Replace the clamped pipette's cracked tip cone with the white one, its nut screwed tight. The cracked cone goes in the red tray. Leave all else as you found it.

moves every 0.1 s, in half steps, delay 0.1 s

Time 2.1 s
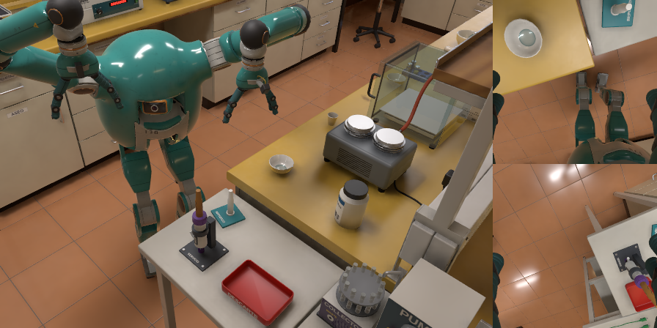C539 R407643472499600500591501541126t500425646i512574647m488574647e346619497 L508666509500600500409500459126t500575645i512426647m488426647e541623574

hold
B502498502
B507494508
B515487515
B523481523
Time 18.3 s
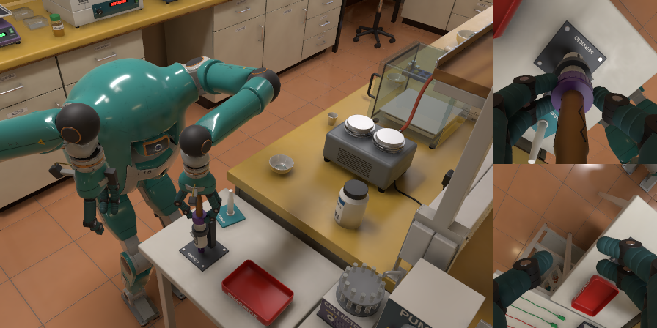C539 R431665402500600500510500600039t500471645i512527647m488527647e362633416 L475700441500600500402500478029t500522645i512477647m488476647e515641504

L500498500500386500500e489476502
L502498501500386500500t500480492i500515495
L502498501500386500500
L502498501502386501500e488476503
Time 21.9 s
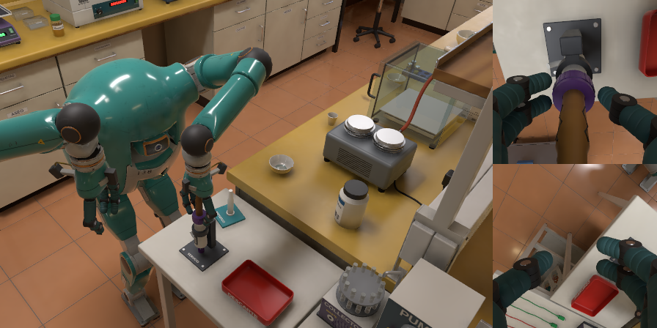C539 R431665402500600500510500600039t500471645i512527647m488527647e362633416 L476699441500600500544500410042t500530646i512472647m488471647e510630507

L497502500498616499500
L499502502500614500500
L500500500500614500500
L500500500500614500500
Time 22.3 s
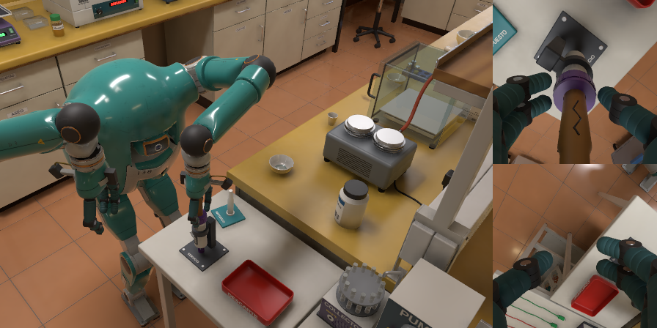C539 R431665402500600500510500600039t500471645i512527647m488527647e362633416 L475699441500600500459500409042t500530646i512472647m488471647e513635506

L499502502500614500500
L497502500500614500500e505516496
L499500502498614499500
L499500502498614499500
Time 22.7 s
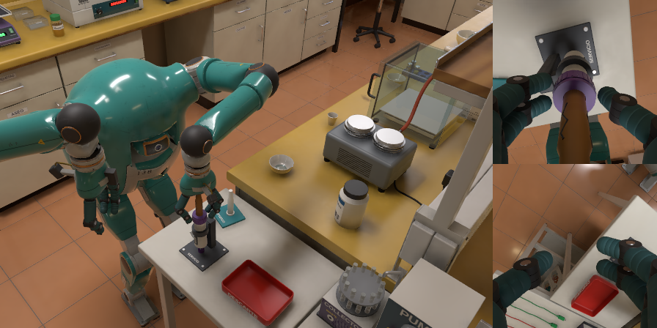C539 R431665402500600500510500600039t500471645i512527647m488527647e362633416 L475699442500600500402500483042t500530646i512472647m488471647e515639505

L502502501500612500500
L500500500500614500500
L500500500500614500500
L500500500500616500500e504514498
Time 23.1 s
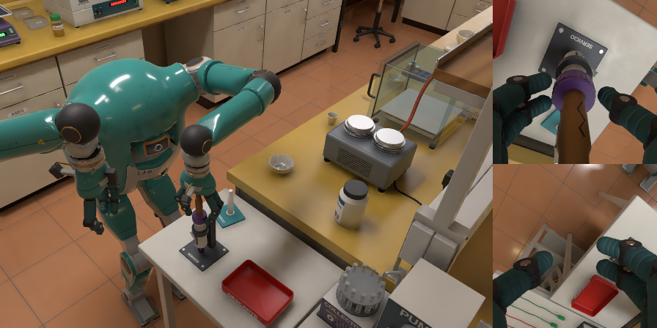C539 R431665402500600500510500600039t500471645i512527647m488527647e362633416 L475700442500600500416500555042t500530646i512472647m488471647e516644504

L500500500500614500500
L500500500500614500500
L502502501500616500500
L502502501500614500500
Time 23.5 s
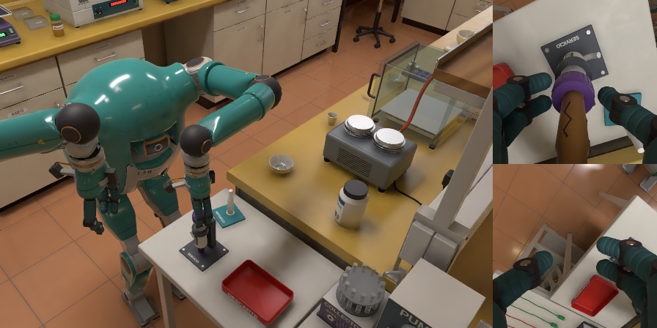C539 R431665402500600500510500600039t500471645i512527647m488527647e362633416 L475700442500600500488500599042t500530646i512472647m488471647e517648503

L500500500499614502500e503508500
L500500500500592500500t500494500i500505500m500506500
L500500500500546500500
L500502500500512500500t500494500i500505500m500506500
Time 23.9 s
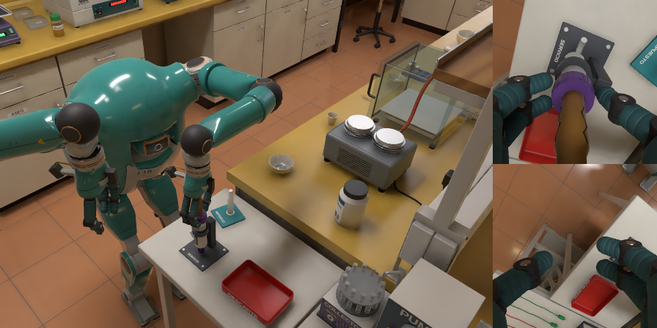C539 R431665402500600500510500600039t500471645i512527647m488527647e362633416 L475700442500600500549500587033t500525646i512475647m488475647e517650503

Li500505500m500506500
Lt500495499i500503499m500504499
L500500500t500485495i500510497m500511497
Lt500477490i500516494m500517493
Lm500517494
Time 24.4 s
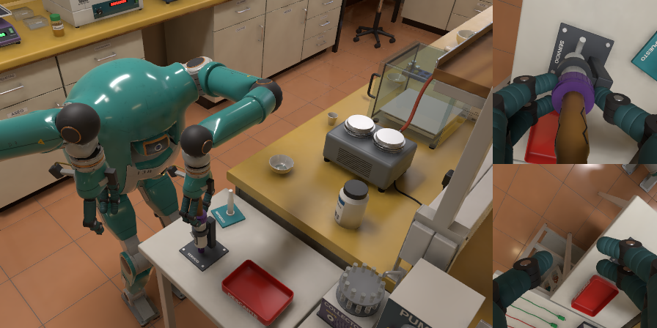C539 R431665402500600500510500600039t500471645i512527647m488527647e362633416 L476700442500600500549500587029t500523645i512478646m488477647e517650503

L500498500500494500500t500479492m500517494
L500498500500456500500
L499498502500412500500i500516495
L499498502500390500500
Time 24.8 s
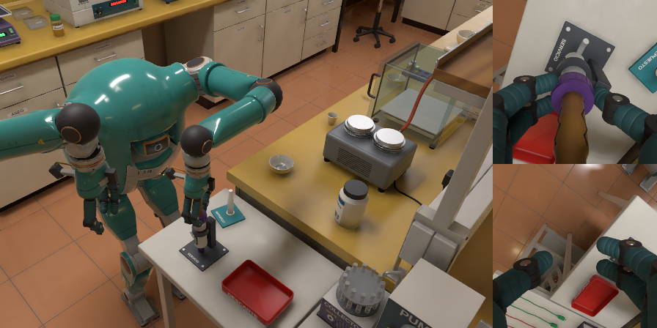C539 R431665402500600500510500600039t500471645i512527647m488527647e362633416 L475700442500600500518500598029t500523645i512478646m488477647e517649503

L498498499500386500500
L498498499502386501500e495480504
L500498500502384501500
L500498500501384498500
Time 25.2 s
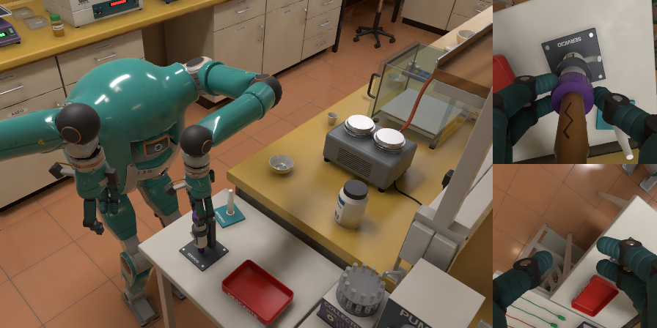C539 R431665402500600500510500600039t500471645i512527647m488527647e362633416 L475700442500600500437500578029t500523645i512478646m488477647e516645504

L500498500501386498500
L500498500500386500500
L500498500500384500500e494478505
L500496500500386500500
